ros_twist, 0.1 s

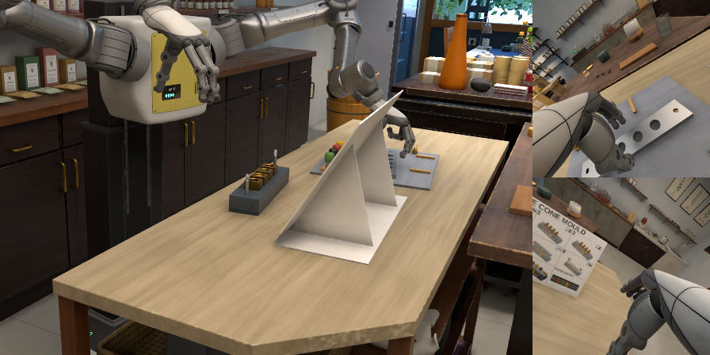R 561 -450 1144, 0 0 -100, 100 0 0, 104, tips 9 -10 133, 25 112 135, 6 113 135, -11 113 131. L 632 323 890, 0 0 -100, -92 -40 0, 53, tips 13 -16 134, 25 -86 136, 7 -85 135, -11 -43 72. Base. Camera 1300 -1254 1337, -54 78 -31, 81 58 4

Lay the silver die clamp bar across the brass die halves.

right_twist: {linear: {x: 0.000, y: 0.000, z: 0.000}, angular: {x: 0.00, y: 0.00, z: 0.00}}
right_gripper: {position: 0.104}
right_thumb: {thumb_x: 0.000, thumb_y: 0.000, thumb_z: 0.000}
right_index: {index_x: 0.000, index_y: 0.000, index_z: 0.000}
right_middle: {middle_x: 0.000, middle_y: 0.000, middle_z: 0.000}
right_ring: {ring_x: 0.000, ring_y: 0.000, ring_z: 0.000}
left_twist: {linear: {x: 0.000, y: 0.002, z: -0.068}, angular: {x: 0.00, y: 0.00, z: 0.00}}
left_gripper: {position: 0.053}
left_thumb: {thumb_x: 0.000, thumb_y: 0.000, thumb_z: 0.000}
left_index: {index_x: 0.000, index_y: 0.000, index_z: 0.000}
left_middle: {middle_x: 0.000, middle_y: 0.000, middle_z: 0.000}
left_ring: {ring_x: 0.000, ring_y: 0.000, ring_z: 0.000}
cmd_vel: {linear: {x: 0.000, y: 0.000}, angular: {z: 0.00}}
